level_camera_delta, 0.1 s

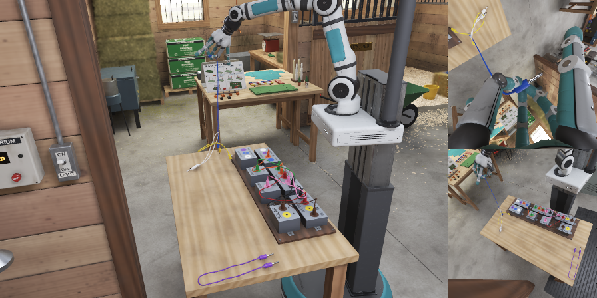R -81 281 1742, -56 77 31, -29 -53 79, 10, tips 0 -14 145, 100 -32 140, 7 10 145, -7 10 145, -100 -32 140. Base. Camera 891, -2 42 91, 100 5 0

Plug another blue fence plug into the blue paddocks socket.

R495500490500498500507t500531475i500500500m492474480r510474481l499500500 B500500500
